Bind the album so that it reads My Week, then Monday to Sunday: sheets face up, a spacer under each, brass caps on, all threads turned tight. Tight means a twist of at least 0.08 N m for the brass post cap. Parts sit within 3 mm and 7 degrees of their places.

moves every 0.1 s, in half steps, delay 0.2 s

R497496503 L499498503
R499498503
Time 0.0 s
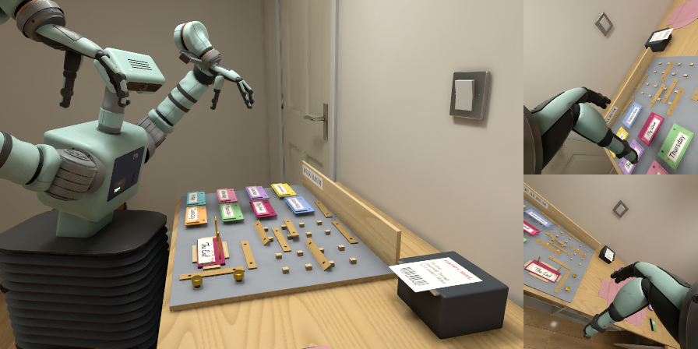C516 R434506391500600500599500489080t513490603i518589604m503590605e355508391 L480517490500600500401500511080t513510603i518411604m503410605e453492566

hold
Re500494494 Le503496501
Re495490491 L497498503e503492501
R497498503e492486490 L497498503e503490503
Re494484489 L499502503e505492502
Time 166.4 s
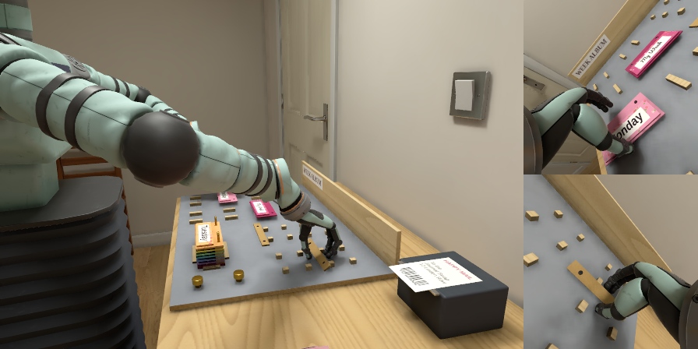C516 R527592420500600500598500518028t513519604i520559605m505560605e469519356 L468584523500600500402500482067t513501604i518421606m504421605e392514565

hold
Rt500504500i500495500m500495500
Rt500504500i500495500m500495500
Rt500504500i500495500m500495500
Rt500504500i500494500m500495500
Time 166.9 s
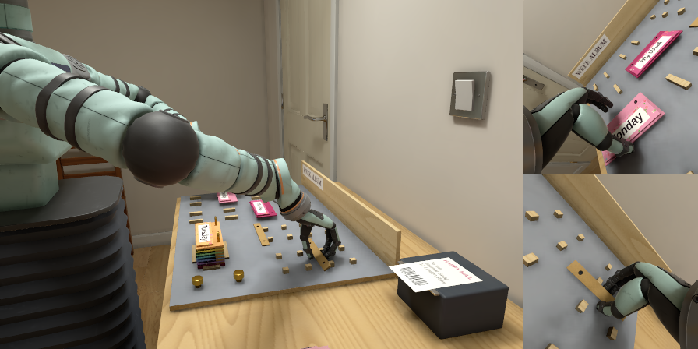C516 R527592420500600500598500518017t513524604i520553606m505554605e469519356 L468584523500600500402500482067t513501604i518421606m504421605e392514565

Rt500504500i500494500m500495500
Rt500504500i500494500m500495500
Rt500504500i500494500m500495500
Rt500504500i500495499m500495500
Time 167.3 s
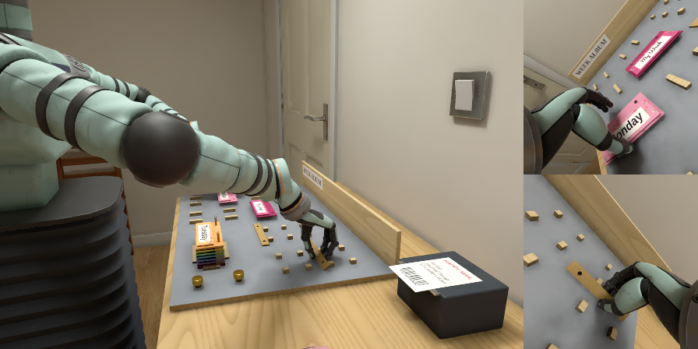C516 R527592420500600500598500518005t513529604i520546606m505547605e469519356 L468584523500600500402500482067t513501604i518421606m504421605e392514565

Rt500505500m500496500
Rt500502499m500499499
Rt501506498i499496499m500499499
Rt501510496i498495498m499497497
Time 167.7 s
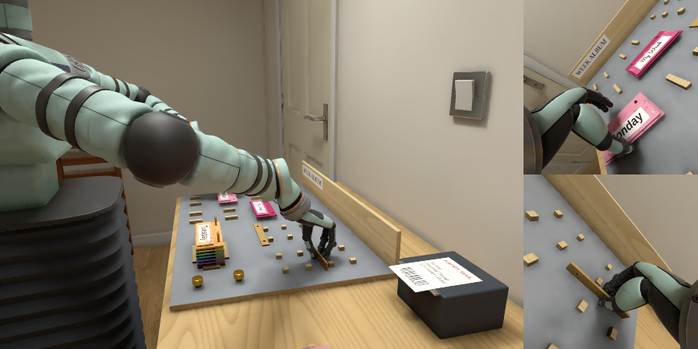C516 R527592420500600500598500518001t513530605i520543605m506544606e469519356 L468584523500600500402500482067t513501604i518421606m504421605e392514565

R498492499t501511496i498494498m499496498
R496482499m499495498
R491476495499500502500i499494498e506480495
R481476493498500508500
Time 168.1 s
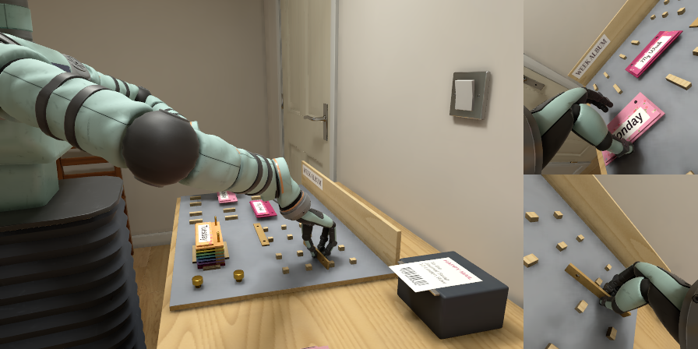C516 R527590420499600500598501518000t513532604i520543606m505544605e469519355 L468584523500600500402500482067t513501604i518421606m504421605e392514565

R477486493497500512500
R481506494497500510500
R488516497500500506500
R492514498501500504500
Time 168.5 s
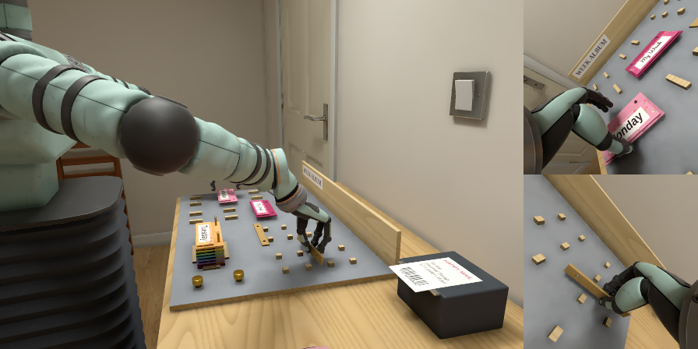C516 R523589418493600498598507518000t513531604i521542605m505544605e469515354 L468584523500600500402500482067t513501604i518421606m504421605e392514565

R496508499
R499504498
R499502498
hold
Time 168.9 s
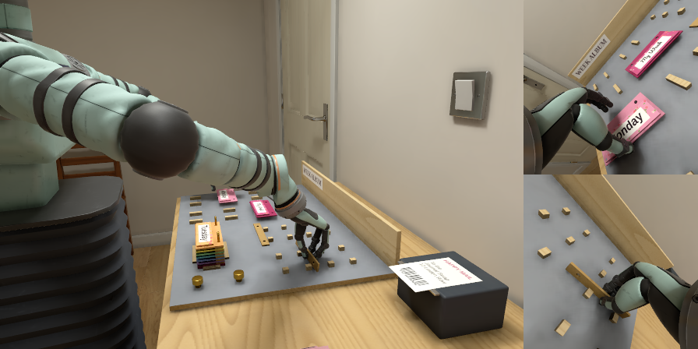C516 R523592418491600499598509518000t513531604i521542606m505543605e469517354 L468584523500600500402500482067t513501604i518421606m504421605e392514565

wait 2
Rt501505499i499497499m500498499
Rt500501500i500499500m500499500
Rt500499500i500501500m500501500
Rt500499500i500502501m500502500
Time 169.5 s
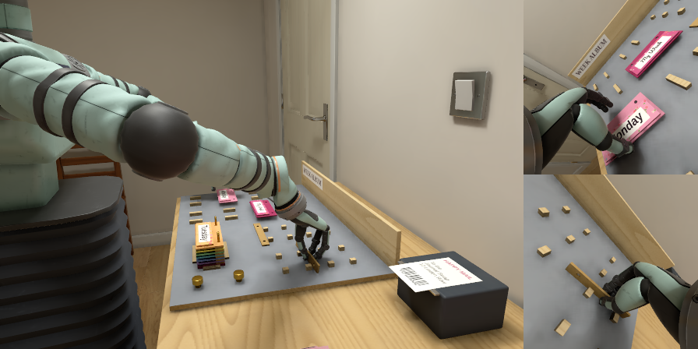C516 R523592418491600499598509518000t513531604i521542606m505544605e469517354 L468584523500600500402500482067t513501604i518421606m504421605e392514565

Rt500498500i501505501m500503500
Rt500498499i501505500m500503500
Rt500492500i501515500m500510500
Rt500489500i499518498m500513500
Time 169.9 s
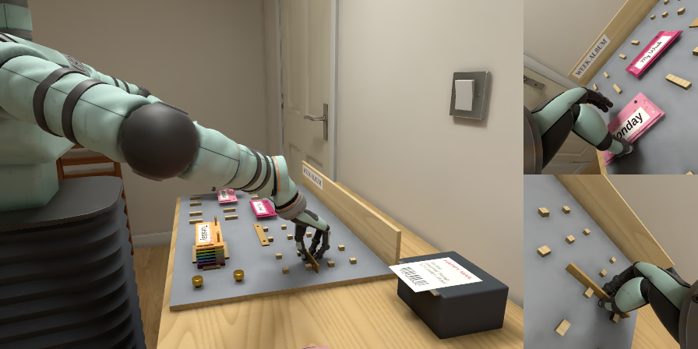C516 R523592418491600499598509518004t512528605i521544606m505546605e469517354 L468584523500600500402500482067t513501604i518421606m504421605e392514565

Rt500492500i498514498
R500498500i498512498
Ri499502501
Ri500498501m501502500
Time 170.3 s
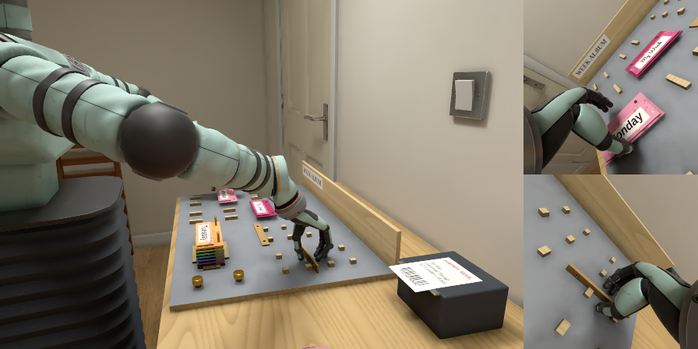C516 R523592418491600499598509518028t512519604i520562604m505558605e469517355 L468584523500600500402500482067t513501604i518421606m504421605e392514565

Rm501503500
R498498499m501501500
R500498500i501498500
R502498501
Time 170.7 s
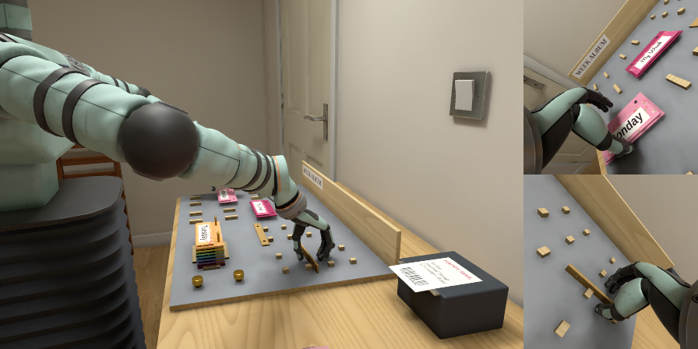C516 R523592418491600499598509518029t512518604i520561605m506560605e469517355 L468584523500600500402500482067t513501604i518421606m504421605e392514565

R504498501i500499501
R510496501m499500500
R516496503
R516498503
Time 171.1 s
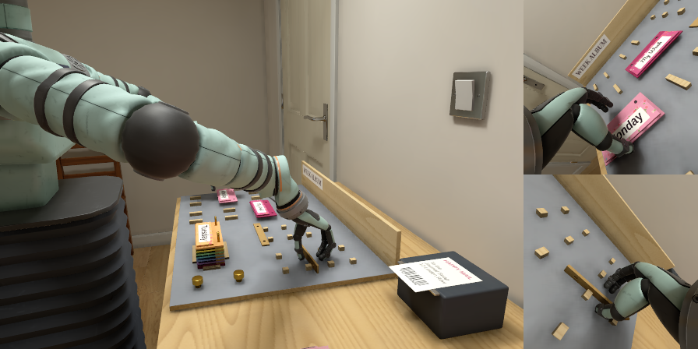C516 R525592419491600499598509518028t512518604i520558605m506560605e469517356 L468584523500600500402500482067t513501604i518421606m504421605e392514565

R514498502
R510498501i500502500
R508494500i501503500
R502486501
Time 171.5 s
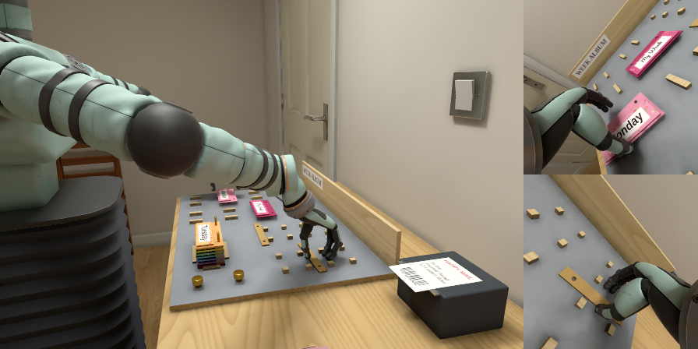C516 R528592419491600499598509518027t512518604i520557605m505560605e470517358 L468584523500600500402500482067t513501604i518421606m504421605e392514565

R498478499t500501500
R498472499
R498474499i499500500
hold
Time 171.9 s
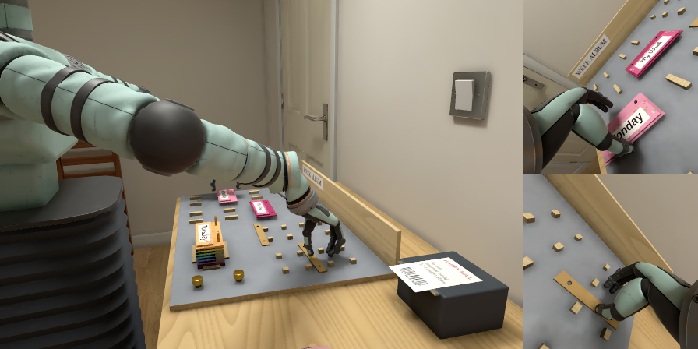C516 R529588419491600499598509518028t512519604i521560605m505560605e471515357 L468584523500600500402500482067t513501604i518421606m504421605e392514565

hold
hold
Rt500499500i500501500
Rt500493502i499508502m500493497
Rt500483501i497519501m499480481
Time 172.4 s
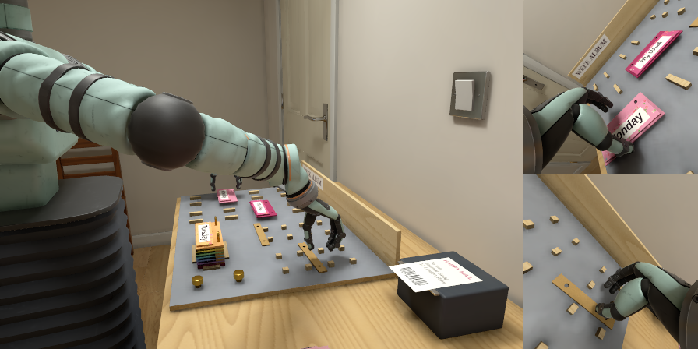C516 R529587419491600499598509518029t513519604i520561606m505559605e471515357 L468584523500600500402500482067t513501604i518421606m504421605e392514565

Rt500476500i495524499m500479468
Rt500477498i497520497m499487467
Rm501495477
Ri497505498m501500489
